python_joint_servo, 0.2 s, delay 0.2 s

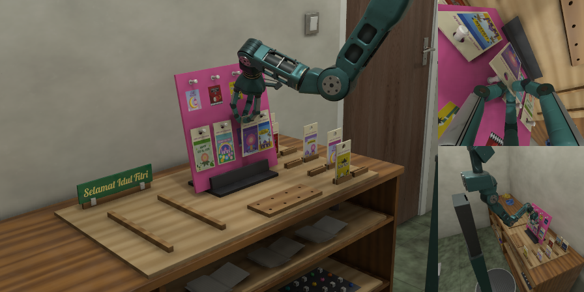R joints -15 24 89 -40 -89 -105, 579 58 225, 24 5 -97, -44 90 -6, 2, tips 0 -8 154, 9 5 148, -8 5 153. Torso joints 838. Base. Camera -566 1298 676, 68 -67 -30, -71 -70 -4
arm.servo_j([-0.259, 0.422, 1.546, -0.692, -1.554, -1.824])
arm.gripper.move(0.002)
arm.move_thumb(0.000, -0.008, 0.154)
arm.move_index(0.009, 0.005, 0.148)
arm.move_middle(-0.008, 0.005, 0.153)
torso.move(0.838)
base.move(0.000, 0.000, 0.000)

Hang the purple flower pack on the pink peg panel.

arm.servo_j([-0.239, 0.482, 1.442, -0.669, -1.532, -1.821])
arm.gripper.move(0.000)
arm.move_thumb(0.000, -0.005, 0.152)
arm.move_index(-0.006, -0.003, 0.138)
arm.move_middle(-0.004, 0.002, 0.151)
base.move(0.000, 0.000, -0.001)
